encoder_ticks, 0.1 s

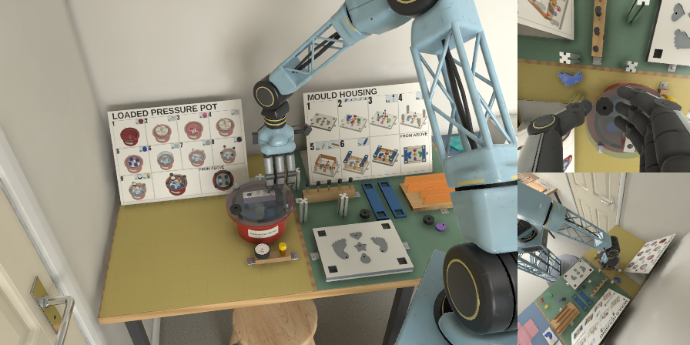R joints 51 44 31 102 -31 44 -135, 653 -318 146, -1 0 -100, -66 75 0, 40, tips 0 -32 176, 30 30 178, 0 30 178, -30 31 178. Torso joints 559. Camera 137 536 974, 43 -64 -64, -85 -53 -4
2624,2548,2400,3203,1690,2547,516,40,0,-32,176,30,30,178,0,30,178,-30,31,178,559

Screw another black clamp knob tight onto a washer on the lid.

2625,2554,2402,3201,1684,2546,501,32,0,-27,176,30,26,178,0,26,178,-30,26,178,559
